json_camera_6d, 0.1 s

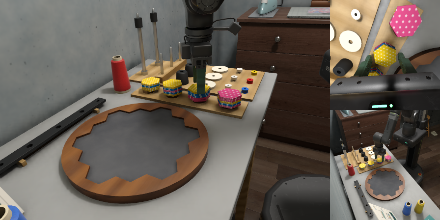R 93 -73 648, 7 86 51, 2 51 -86, 64. Camera 334, -7 -86 -51
{"arm": {"position": [0.093, -0.073, 0.648], "rotation": [0.997, -0.073, -0.018, 0.022, 0.511, -0.860], "gripper": 0.064}}

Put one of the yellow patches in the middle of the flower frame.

{"arm": {"position": [0.094, -0.071, 0.648], "rotation": [0.997, -0.073, -0.018, 0.022, 0.511, -0.859], "gripper": 0.059}}
